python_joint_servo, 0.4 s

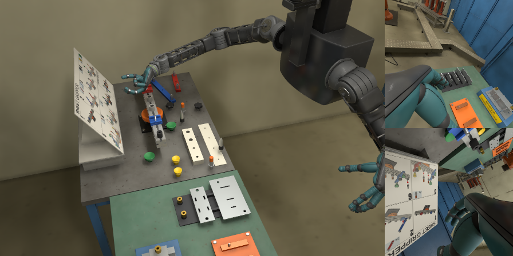R joints 32 60 -36 84 -21 20 -36, 708 -388 316, 95 0 30, 14 89 -43, 48, tips 15 15 124, 23 78 125, 7 78 125, -10 40 66. L joints -21 37 74 135 66 -96 76, 327 542 403, 64 -45 -62, -40 -89 24, 96, tips 15 12 123, 21 -106 124, 4 -106 125, -13 -107 122. Torso joints 408. Base. Camera 983 964 1202, -30 -69 -65, -91 42 -3
right.servo_j([0.561, 1.049, -0.632, 1.473, -0.369, 0.358, -0.631])
right.gripper.move(0.048)
right.move_thumb(0.015, 0.015, 0.124)
right.move_index(0.023, 0.078, 0.125)
right.move_middle(0.007, 0.078, 0.125)
right.move_ring(-0.010, 0.040, 0.066)
left.servo_j([-0.374, 0.640, 1.292, 2.352, 1.159, -1.683, 1.322])
left.gripper.move(0.096)
left.move_thumb(0.015, 0.012, 0.123)
left.move_index(0.021, -0.106, 0.124)
left.move_middle(0.004, -0.106, 0.125)
left.move_ring(-0.013, -0.107, 0.122)
torso.move(0.408)
base.move(0.000, 0.000, 0.000)

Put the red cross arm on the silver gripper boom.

right.servo_j([0.232, 0.990, -0.220, 1.490, -0.079, 0.212, -0.579])
right.move_ring(-0.010, 0.040, 0.065)
